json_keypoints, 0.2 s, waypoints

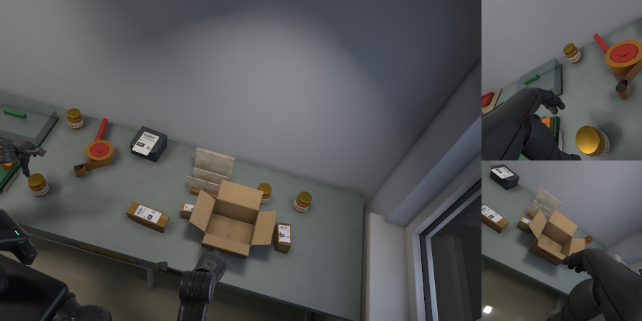R 278 -418 320, 0 0 -100, 100 0 0, 96, tips 15 -12 123, 21 106 124, 4 106 125, -13 107 122, -28 104 102. L 466 323 173, 0 0 -100, -87 -49 0, 75, tips 15 -2 124, 24 -92 126, 6 -92 125, -10 -40 66, -21 -39 59. Base. Camera -146 -506 1387, 63 10 -77, 34 -92 16
{"right": {"points": [278.6, -418.4, 440.5, 220.5, -418.0, 320.5, 336.5, -418.0, 320.4], "thumb": [14.9, -12.0, 123.1], "index": [21.1, 105.6, 124.2], "middle": [3.9, 106.3, 125.3], "ring": [-12.6, 106.7, 121.6], "little": [-28.2, 104.4, 102.2]}, "left": {"points": [465.9, 323.9, 293.2, 424.7, 300.4, 173.3, 507.4, 346.6, 173.2], "thumb": [15.2, -1.9, 124.5], "index": [23.8, -91.5, 125.7], "middle": [5.8, -91.9, 125.3], "ring": [-9.6, -40.2, 65.7], "little": [-21.3, -38.9, 59.2]}, "base": [0.0, 0.0, 0.000]}

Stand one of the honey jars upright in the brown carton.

{"right": {"points": [279.1, -419.0, 440.1, 221.1, -418.9, 320.1, 337.1, -418.8, 320.1]}, "left": {"points": [463.5, 322.8, 252.0, 422.5, 299.0, 132.0, 505.2, 345.2, 132.0], "thumb": [15.3, -1.4, 124.2], "index": [23.8, -91.7, 125.6], "middle": [5.9, -91.5, 125.3], "ring": [-9.5, -40.6, 66.7], "little": [-20.8, -38.9, 60.0]}}
